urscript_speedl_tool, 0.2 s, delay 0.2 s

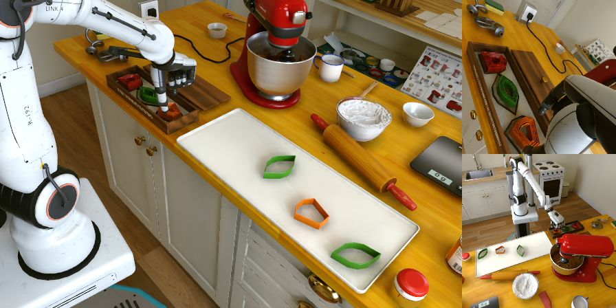R -148 668 988, 2 100 0, 20 -1 98, 44, tips 21 22 177, 21 112 178, 9 62 97, -14 58 85, -30 56 77. Base. Camera 1649, 4 67 74, 100 -6 0

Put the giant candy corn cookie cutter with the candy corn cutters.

speedl(in_tool([-0.226, -0.124, -0.006, 0.05, 0.01, 0.63]), a=5)
rq_move(172)
set_thumb([0.000, 0.000, 0.000])
set_index([0.000, 0.000, 0.000])
set_middle([0.000, 0.001, 0.005])
set_ring([0.003, 0.001, 0.007])
set_little([-0.004, 0.001, 0.010])
set_base([0.000, 0.000, 0.00])
